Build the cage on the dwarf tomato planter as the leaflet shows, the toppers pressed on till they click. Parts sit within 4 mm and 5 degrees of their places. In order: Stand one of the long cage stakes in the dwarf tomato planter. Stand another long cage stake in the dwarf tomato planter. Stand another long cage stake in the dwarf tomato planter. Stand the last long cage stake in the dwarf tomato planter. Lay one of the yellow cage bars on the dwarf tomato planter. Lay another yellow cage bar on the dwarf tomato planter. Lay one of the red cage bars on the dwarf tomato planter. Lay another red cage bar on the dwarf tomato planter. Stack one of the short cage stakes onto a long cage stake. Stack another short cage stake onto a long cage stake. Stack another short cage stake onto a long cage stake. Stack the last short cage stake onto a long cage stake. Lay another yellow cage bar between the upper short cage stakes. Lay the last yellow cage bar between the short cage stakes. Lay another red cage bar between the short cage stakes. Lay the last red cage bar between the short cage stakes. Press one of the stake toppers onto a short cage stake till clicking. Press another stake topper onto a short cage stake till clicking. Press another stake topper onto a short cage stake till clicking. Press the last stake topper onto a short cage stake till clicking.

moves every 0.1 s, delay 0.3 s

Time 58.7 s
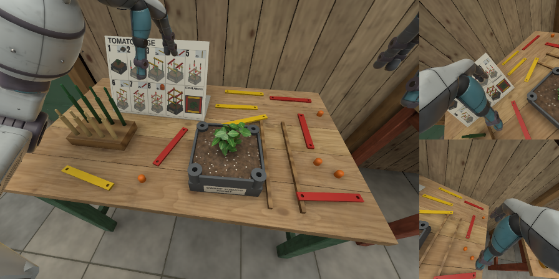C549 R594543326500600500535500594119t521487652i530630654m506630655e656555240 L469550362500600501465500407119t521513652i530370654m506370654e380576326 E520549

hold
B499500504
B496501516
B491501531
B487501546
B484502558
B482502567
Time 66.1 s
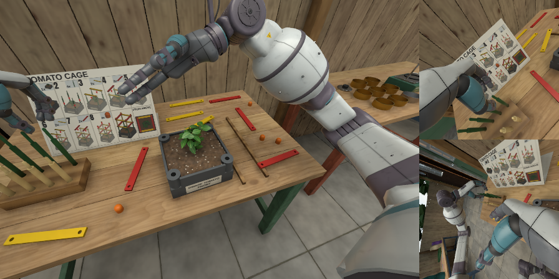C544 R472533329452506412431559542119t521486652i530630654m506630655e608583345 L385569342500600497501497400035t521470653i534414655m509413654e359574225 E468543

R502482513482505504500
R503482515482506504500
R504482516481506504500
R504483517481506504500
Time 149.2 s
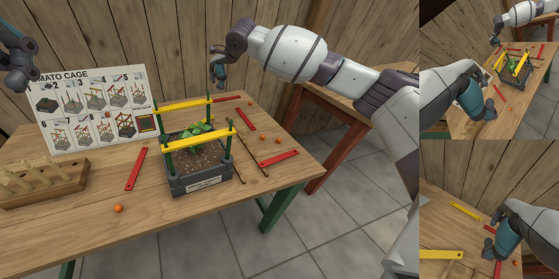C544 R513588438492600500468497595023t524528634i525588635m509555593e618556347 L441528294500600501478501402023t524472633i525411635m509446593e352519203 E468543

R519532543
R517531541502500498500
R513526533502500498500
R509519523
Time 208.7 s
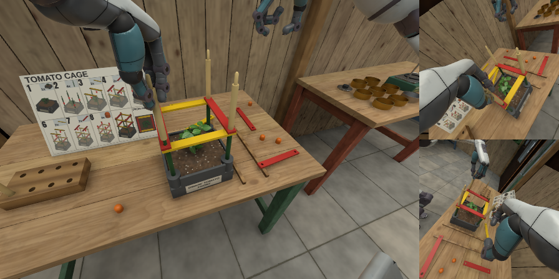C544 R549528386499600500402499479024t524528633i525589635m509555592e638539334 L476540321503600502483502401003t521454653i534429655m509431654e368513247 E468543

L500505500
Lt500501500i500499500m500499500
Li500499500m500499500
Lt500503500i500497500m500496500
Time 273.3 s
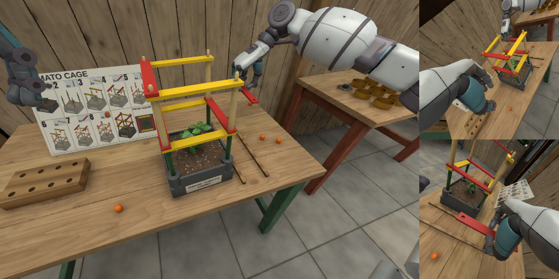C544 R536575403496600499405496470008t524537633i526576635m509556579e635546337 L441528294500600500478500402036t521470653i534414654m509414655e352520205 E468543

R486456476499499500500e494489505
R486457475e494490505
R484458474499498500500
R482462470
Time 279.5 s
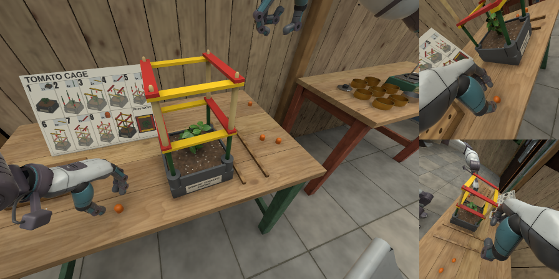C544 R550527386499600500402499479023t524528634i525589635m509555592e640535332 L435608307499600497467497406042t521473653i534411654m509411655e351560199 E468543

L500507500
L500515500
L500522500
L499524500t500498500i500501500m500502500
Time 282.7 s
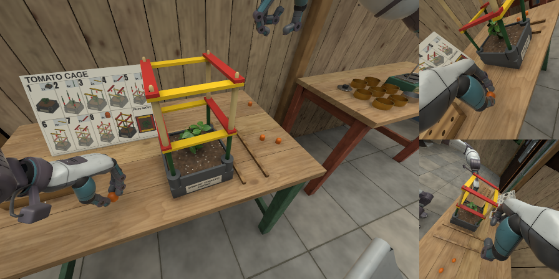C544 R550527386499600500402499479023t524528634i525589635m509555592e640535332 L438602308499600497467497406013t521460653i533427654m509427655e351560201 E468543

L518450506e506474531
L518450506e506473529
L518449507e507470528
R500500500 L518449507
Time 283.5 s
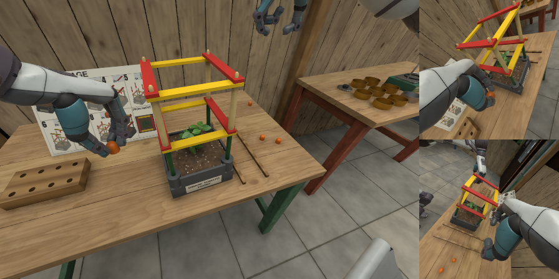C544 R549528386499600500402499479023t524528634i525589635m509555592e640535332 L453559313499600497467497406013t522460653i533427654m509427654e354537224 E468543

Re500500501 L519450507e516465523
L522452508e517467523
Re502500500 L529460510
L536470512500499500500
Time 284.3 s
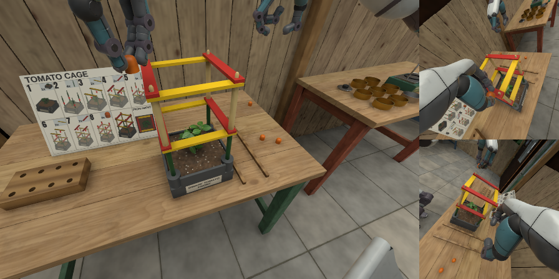C544 R549527386499600500402499479023t524528634i525589635m509555592e640535332 L472522320499600496467496406012t522460653i533427654m509427654e369509248 E468543

hold
hold
L501500500
hold
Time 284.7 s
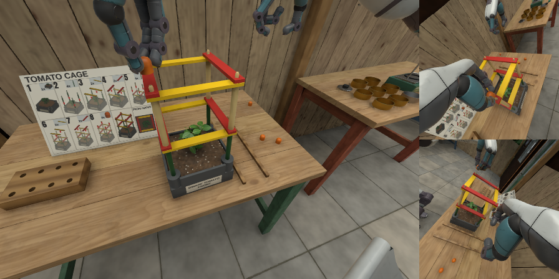C544 R549528386499600500402499479023t524528634i525589635m509555592e640535332 L477523321499600496468496405012t522460653i533427654m509427654e373508252 E468543

hold
hold
L500506500
L500512500
L500514500
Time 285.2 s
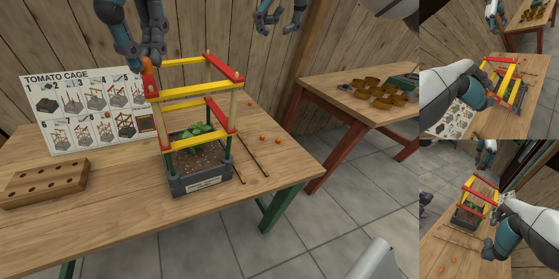C544 R549528386499600500402499479023t524528634i525589635m509555592e640535332 L477523321499600497468496405012t522460653i533427654m509427654e372508252 E468543

L500512500t499489497i500504499
L500509500
L500507500500500501500
L500504500
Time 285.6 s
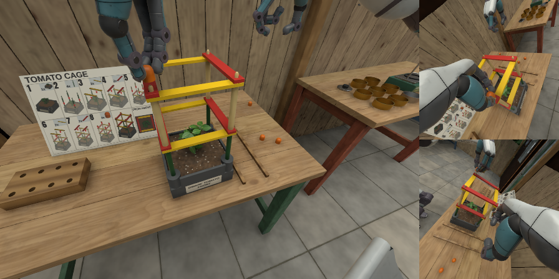C544 R549528386499600500402499479023t524528634i525589635m509555592e640535332 L477527321498600497468496405012t522460653i533427654m509427654e372511252 E468543

hold
hold
hold
hold
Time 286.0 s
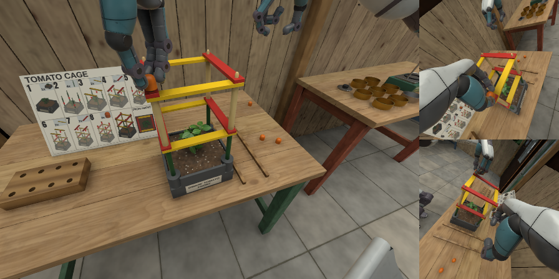C544 R549528386499600500402499479023t524528634i525589635m509555592e640535332 L477530322498600497468496405012t521460653i534427654m509427654e371512252 E468543

L500503500
L500505500
L500506500
L500506500
L500506500
hold
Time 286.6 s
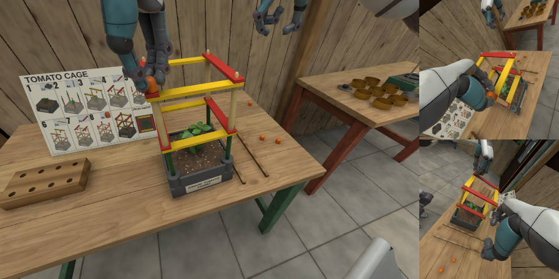C544 R549528386499600500402499479023t524528634i525589635m509555592e640535332 L477531322498600497468496405012t521460653i534427654m509427654e371513252 E468543

hold
L500503501t501489497m499506498
L500501500
L500500500
L499498500
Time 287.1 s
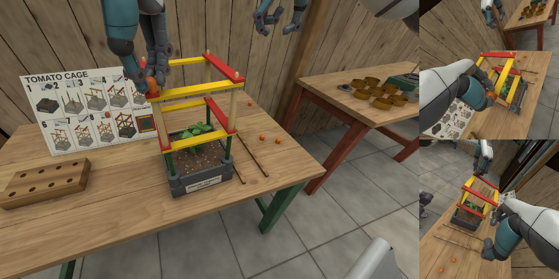C544 R549528386499600500402499479023t524528634i525589635m509555592e640535332 L477531322498600497468496405012t521460653i534428654m509427654e371513252 E468543

L500496500
L500495500
hold
hold
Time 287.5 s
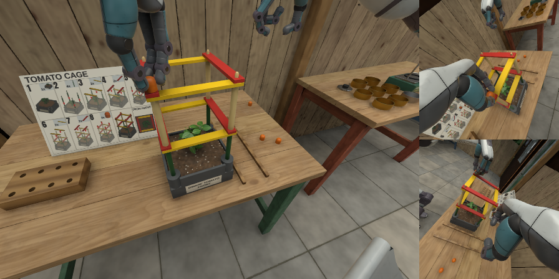C544 R549528386499600500402499479023t524528634i525589635m509555592e640535332 L477530321498600496468496405012t521460653i534427654m508427654e371513252 E468543

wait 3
L500501500
L500504500t501492498i499503499m500505498
L500505500t500497499i500501499m500502499
L500505500t500501500i500499500m500499500
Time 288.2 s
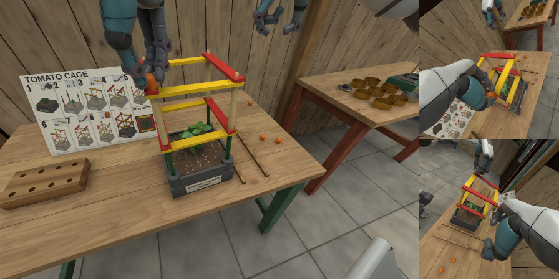C544 R549528386499600500402499479023t524528634i525589635m509555592e640535332 L477529321498600496468496405012t521460653i534427654m508427654e371512252 E468543

hold
Lt500501500i500499500m500499500
Li500499500m500499500
Lt500503500i500496500m500496500
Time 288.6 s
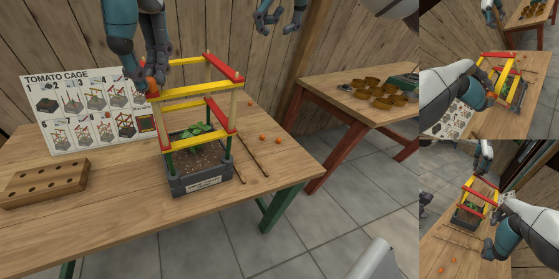C544 R549528386499600500402499479023t524528634i525589635m509555592e640535332 L477531322498600497468496405014t522461653i534427654m509427654e371513252 E468543

Lt500507500i500491500m500491500
Lt500509500i500489500m500489500
Lt500510500i499489500m500489500
Lt500505500
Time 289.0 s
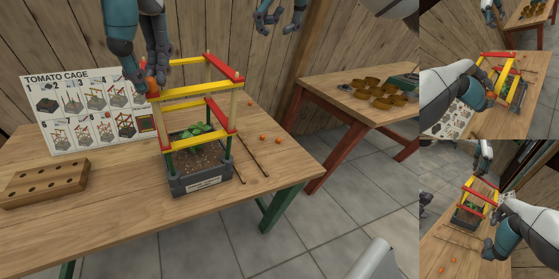C544 R549528386499600500402499479023t524528634i525589635m509555592e640535332 L477531322498600496468496405017t521463653i534425654m509425654e371513252 E468543

hold
hold
Rt500497504i500504506m499500505
Rt500487514i501517516m499502525
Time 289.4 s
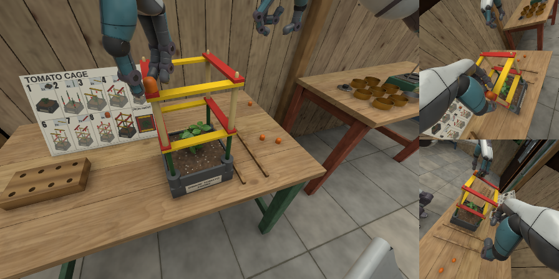C544 R549528386499600500402499479023t524528634i525589635m509555592e640535332 L477531322498600496468496405040t521473653i534412654m509412654e371513252 E468543

Rt502471519i502531518m498527551
Rt501467514i504534510m500566553
Rt497474505i507518503m501564534
Rt496487499i507505500m503546510
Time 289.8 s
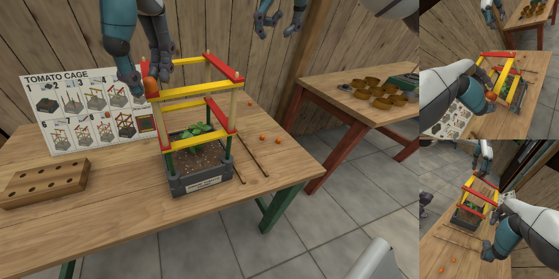C544 R549528386499600500402499479038t524520643i525601648m508554610e640535332 L477531322498600496468496405042t521473653i533411654m509411654e371513252 E468543

Rt497494498i504502499m502521500
Ri502503499
hold
Rt500504501i500498501m500499500
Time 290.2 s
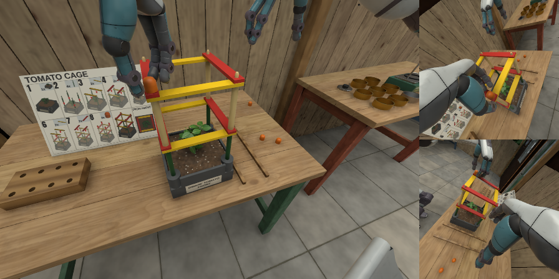C544 R549528386499600500402499479116t522489653i533627655m509624655e640535332 L477531322498600496468496405042t521473653i533411654m509411654e371513252 E468543

R501506507500502500500t500510502i500492501m500495500 L500491500e501492498
R503515516500504500500t500512501i500489501m500492500 L500479500e503487499
R505526526500506500500t500513501i500489500m500490500 L493471494e499486492
R506533534500507499500t500511500i500490500m500489500 L482469487501499500500e492488481
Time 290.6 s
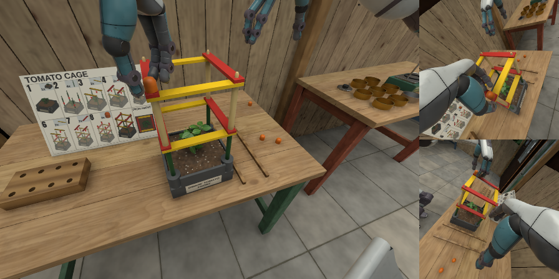C544 R549528386499600500402499479119t521487652i534629654m509630654e640535332 L477531322498600496468496405042t521473653i533411654m509411654e371513252 E468543

R506537538500509499500t500511500i500490500m500489500 L470479478501497499500e482497468
R505537539501509499500t500511500i500489500m500489500 L461494471501496499500e475507458
R505538538501509499500t500511500i500489500m500489500 L457505468501496499500e472516452
R505539537501509499500t500510500i500489500m500489500 L458510468501497499500e474520450
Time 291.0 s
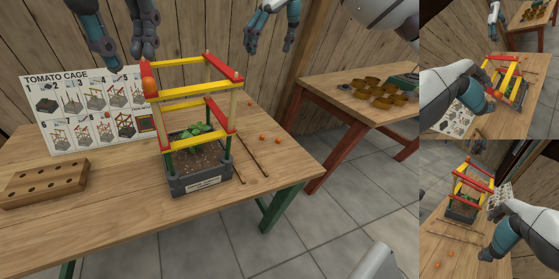C544 R551539399499600499401499488090t522504653i533613655m509617654e640537332 L472519318498600498469497405042t521473653i533411654m509411654e370508248 E468543

R507541537501509499500t500509500i500490500m500489500 L459514469501497499500e477522448
R507541537501508500500t500508500i500490500m500489500 L461517471500497500500e479522447
R506541536501508500500t500508500i500495500m500489500 L468516475500497500500e485518454
R505542535501508499500t500502500i500494500m500495500 L476513481
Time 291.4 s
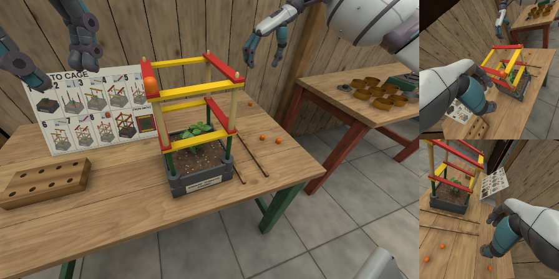C544 R554554413500600499400500500066t522516653i533601655m509604654e639540334 L456521306500600500474500404042t521473653i533411654m509411654e359514228 E468543

R506543535502508499500t500502500m500495500 L486507490499499500500
R506543535502509499500i500498500m500499500 L495502497
R506544535501508499500t500506499i500497499m500496499
R506544534501508499500t500501500i500500499m500499500e485509511
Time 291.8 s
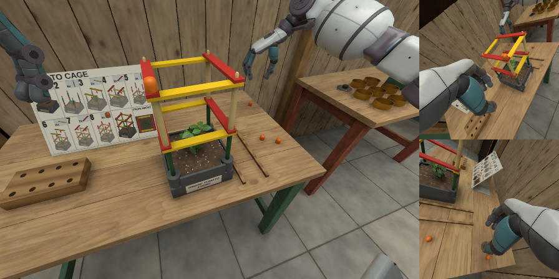C543 R557573431501600498401501514046t522524653i533591655m509592654e635543337 L442528295500600501477501403042t521473653i533411654m509411654e352522208 E468543

R505544532501508500500i500501500
R504542531501507500500t500499500i500501500
R504537526501506499500
R502528519502505499500
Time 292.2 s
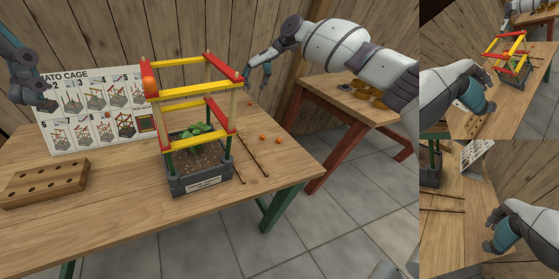C544 R560592445502600498403502526041t522527653i533588654m509589654e628548341 L441528294500600500478500402042t521473653i533411654m509411654e351522206 E468543

R501516510
hold
R500500500
hold
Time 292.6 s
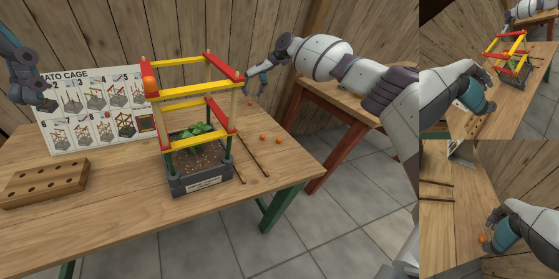C544 R561606455502600498406502534042t522527653i533589654m509589654e621553345 L441528294500600500478500402042t521473653i533411654m509411654e352522206 E468543

hold
R500508501
R500516501
R500523501499500500500
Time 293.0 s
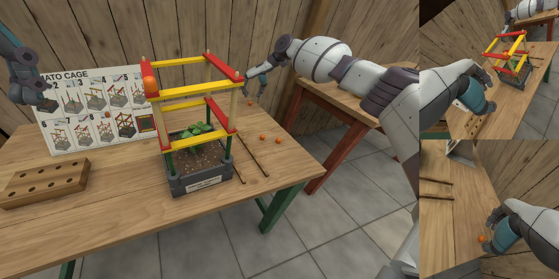C544 R561607456502600499406502534042t522527653i533589654m509589654e621553346 L441528294500600500478500402042t521473653i533411654m509411654e352522207 E468543

R499525500t500501500m500498500e496505501
R499521500t500505500i500496500m500495500
R500514500
R500508500t500504500m500495500
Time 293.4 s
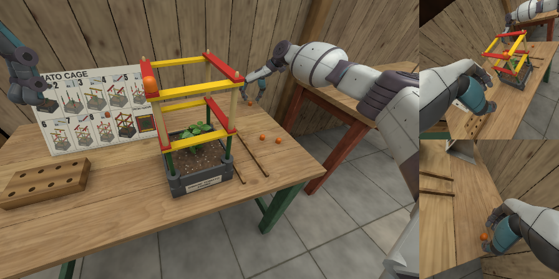C544 R561613456502600499406502534042t522527653i533589654m509589654e620556346 L441528294500600500478500402042t521473653i533411654m509411654e352522207 E468543

R500502500t500504500i500497500m500495500
Ri500497500m500495500
Rt500503500i500497500m500495500
Rt500504500i500497500m500495500
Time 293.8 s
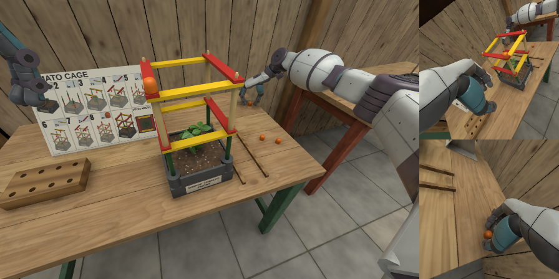C544 R561620456502600498406502534033t522531653i533585654m509584654e619558346 L441528294500600500478500402042t521473653i533411654m509411654e351523207 E468543

Ri500497500m500495500
Rt499504500i500497500m500495500
R500498500t499504500i500497500m500495500
R500489500t500504500i500497500m500495500
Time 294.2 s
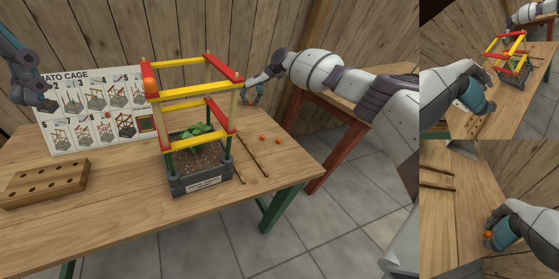C544 R561620456502600499406502534023t522536653i533581654m509577654e619558346 L441528294500600500478500402042t521473653i533411654m509411654e351523207 E468543

R500480500t500499500i500496501m500500499
R500474500
R500475500i500495500
R500484501i500493500
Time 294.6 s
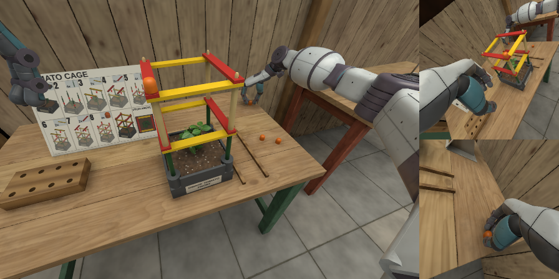C544 R561617456502600499406502534017t522538654i533577654m509573655e619557346 L441528294500600500478500402042t521473653i533411654m509411654e351522206 E468543

hold
Rt500504499i500499499
Rt501509498i499499498m500498499
Rt501510498
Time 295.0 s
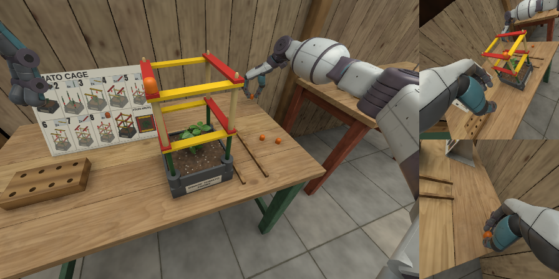C544 R561608456502600499406502534016t521536653i534572655m509574654e620554346 L441528294500600500478500402042t521473653i533411654m509411654e351523207 E468543

Rt501507499i499496499
Rt501507498i499494498m499497499
hold
R499499499m500496499
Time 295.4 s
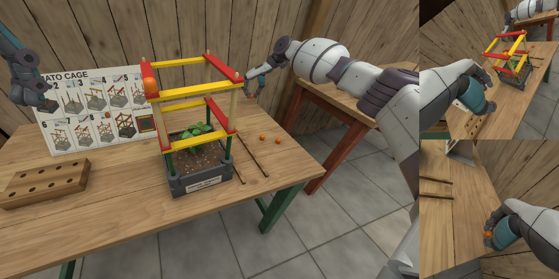C544 R561609456502600499406502534014t521539653i533573655m509574654e620554346 L441528294500600500478500402042t521473653i533411654m509411654e351523207 E468543

R493491493t501508498
R485482486
R478472478e514488493
R473466473e515486492
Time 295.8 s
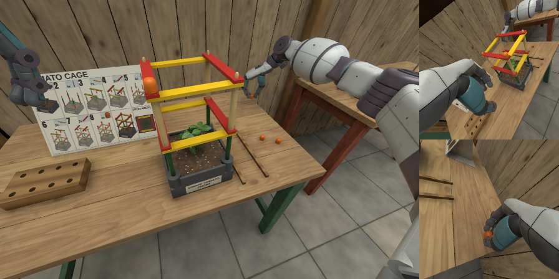C544 R560608456502600498406502534013t521539653i533572654m509573654e620554346 L441528294500600500478500402042t521473653i533411654m509411654e351522207 E468543

R470464471500500500500t502510498
R470464471t502511497i499494498m499496498
R470464472t502512497
R470464472t502511497i499493498
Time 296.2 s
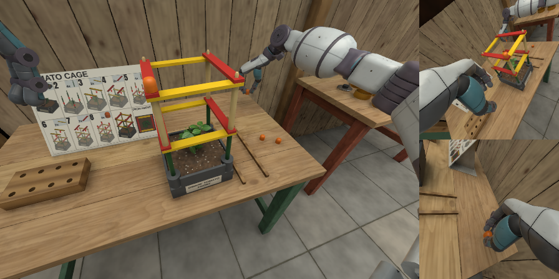C544 R550596446502600499406503534013t521539653i533572654m509573654e625550343 L441528294500600500478500402042t521473653i533411654m509411654e351522207 E468543

R470464471
R469465470e500490500
R469466471e498488502
R469466470
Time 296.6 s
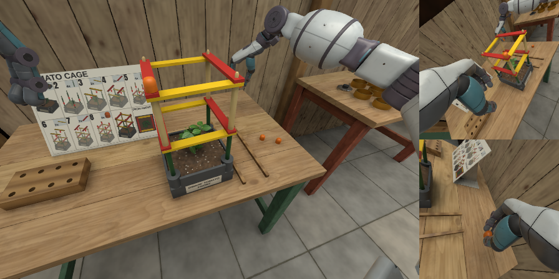C544 R537580434503600499406503534013t521540653i534572654m509572653e628546342 L441528294500600500478500402042t521473653i533411654m509411654e351522207 E468543

R468467469
R467467470
R468468470
R468468469
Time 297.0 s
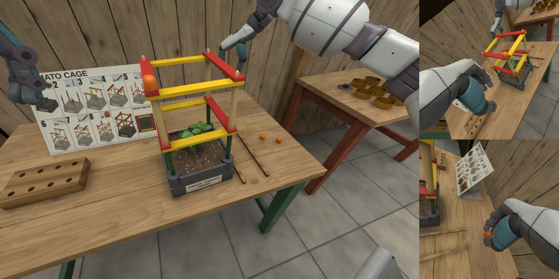C544 R524565420503600499406503534012t521540653i534572655m508572653e628541342 L441527294500600500478500402042t521473653i533411654m509411654e352522207 E468543

R468468469e485488509
R468468469e484486509
R467468469
R467469468
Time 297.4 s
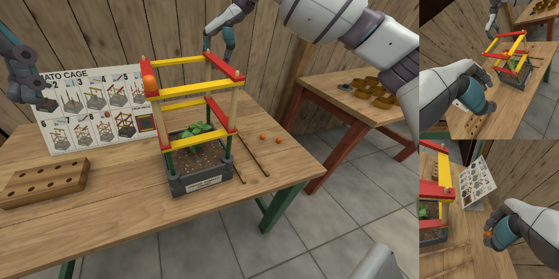C544 R510551407503600499406503534012t521540653i534572655m508572653e623538345 L441527294500600500478500402042t521473653i533411654m509411654e352522207 E468543

R467470468
R466471468e478486510
R465474466e475482510
R465476465500501500500
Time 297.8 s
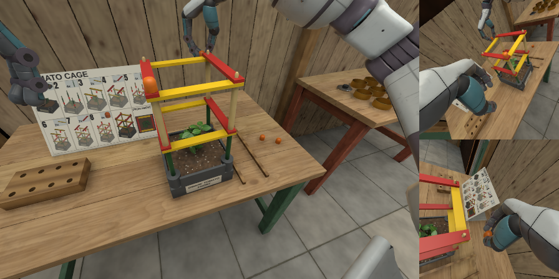C544 R496538393503600499406503534012t521540653i534572655m508572653e615534350 L441528294500600500478500402042t521473653i533411654m509411654e351522207 E468543

R464479465t501507498i499495498m500497499
R463481465t501508498i499494498
R462483464t502510498m500496499e468483508
R465485466t502511497i499493498
